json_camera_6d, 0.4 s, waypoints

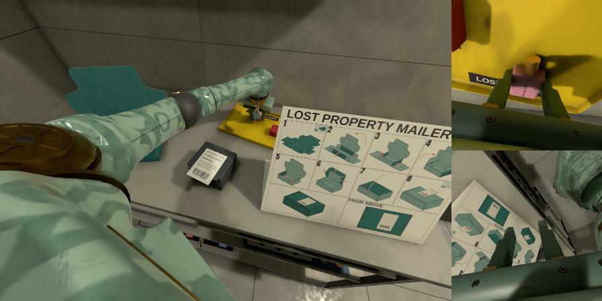R 424 175 188, -29 42 86, -61 61 -50, 35. L 139 -151 769, 13 37 92, -92 -31 25, 41. Base. Head 45 50. Camera 513, 0 -64 -77
{"right": {"position": [0.424, 0.175, 0.188], "rotation": [0.734, 0.675, -0.077, -0.614, 0.610, -0.502], "gripper": 0.035}, "left": {"position": [0.139, -0.151, 0.769], "rotation": [-0.378, 0.877, -0.297, -0.916, -0.309, 0.254], "gripper": 0.041}, "base": [0.000, 0.000, 0.000], "head": [0.785, 0.872]}

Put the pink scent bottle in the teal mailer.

{"right": {"position": [0.423, 0.175, 0.188], "rotation": [0.734, 0.675, -0.077, -0.614, 0.610, -0.501], "gripper": 0.035}, "left": {"position": [0.138, -0.206, 0.704], "rotation": [-0.378, 0.877, -0.296, -0.916, -0.308, 0.255], "gripper": 0.035}, "base": [0.000, 0.000, 0.000], "head": [0.782, 0.872]}
